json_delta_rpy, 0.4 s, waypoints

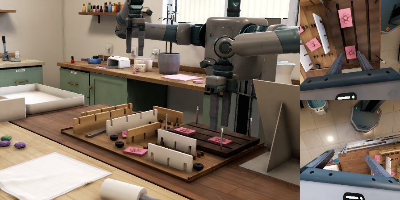R 467 -231 274, 0 0 -100, 0 100 0, 128. L 487 488 93, 0 0 -100, -95 -33 0, 56. Base. Camera 1249 1432 425, -46 -87 -21, -89 46 3

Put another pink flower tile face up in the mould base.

{"right": {"position": {"x": 0.9, "y": -0.7, "z": -0.5}, "rotation": {"roll": 0.1, "pitch": 0.0, "yaw": 0.0}}, "left": {"position": {"x": 111.8, "y": -118.0, "z": 40.2}, "rotation": {"roll": 0.1, "pitch": 0.3, "yaw": -19.6}}}
